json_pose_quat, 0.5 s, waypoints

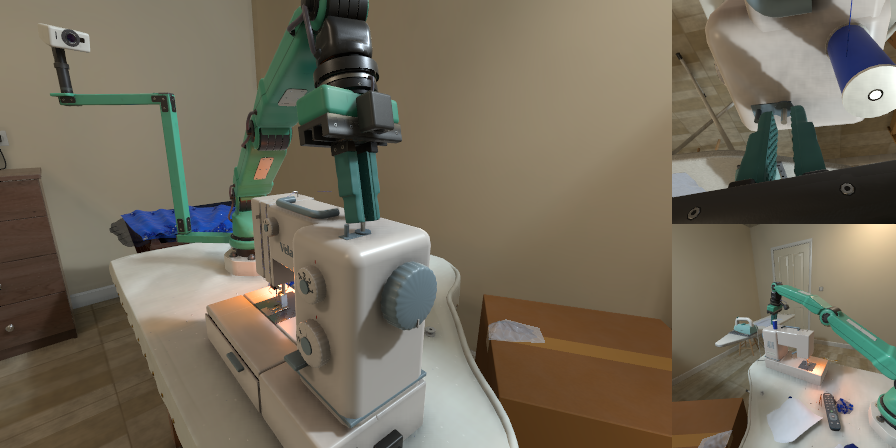R 580 329 1065, 24 13 -96, -72 69 -8, 14. Camera 930 329 1148, -96 -8 -27, -8 100 0
{"arm": {"position": [0.580, 0.329, 1.065], "rotation": [0.137, -0.396, 0.908, 0.014], "gripper": 0.014}}

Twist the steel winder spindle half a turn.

{"arm": {"position": [0.580, 0.329, 1.062], "rotation": [0.133, -0.396, 0.908, 0.015]}}
